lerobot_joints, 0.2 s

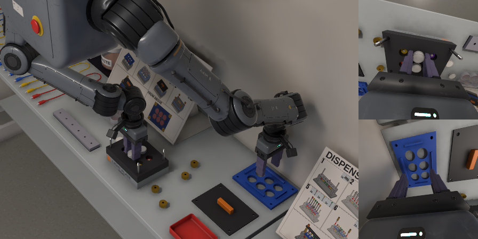R joints 32 30 -42 51 -61 -41 -12, 490 -329 84, 1 0 -100, -100 -2 -1, 58. L joints -12 4 -57 89 36 -77 21, 197 -17 75, 0 0 -100, 0 100 0, 29. Torso joints 728. Base. Camera -609 -1149 1381, 51 58 -64, 77 -63 4
{"right_j1.pos": 32.3, "right_j2.pos": 29.6, "right_j3.pos": -41.6, "right_j4.pos": 51.4, "right_j5.pos": -61.1, "right_j6.pos": -40.7, "right_j7.pos": -11.9, "right_grip.pos": 61, "left_j1.pos": -11.7, "left_j2.pos": 4.2, "left_j3.pos": -57.2, "left_j4.pos": 89.2, "left_j5.pos": 36.0, "left_j6.pos": -77.2, "left_j7.pos": 21.3, "left_grip.pos": 30, "t1.pos": 727.5, "forward.pos": 0.0, "left.pos": 0.0, "turn_left.pos": 0.0}

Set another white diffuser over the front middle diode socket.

{"right_j1.pos": 32.4, "right_j2.pos": 29.6, "right_j3.pos": -41.6, "right_j4.pos": 51.4, "right_j5.pos": -61.1, "right_j6.pos": -40.7, "right_j7.pos": -11.9, "right_grip.pos": 61, "left_j1.pos": -12.2, "left_j2.pos": 3.4, "left_j3.pos": -56.1, "left_j4.pos": 87.5, "left_j5.pos": 35.1, "left_j6.pos": -75.6, "left_j7.pos": 21.3, "left_grip.pos": 0, "t1.pos": 727.4, "forward.pos": -0.2, "left.pos": 0.1, "turn_left.pos": 0.0}
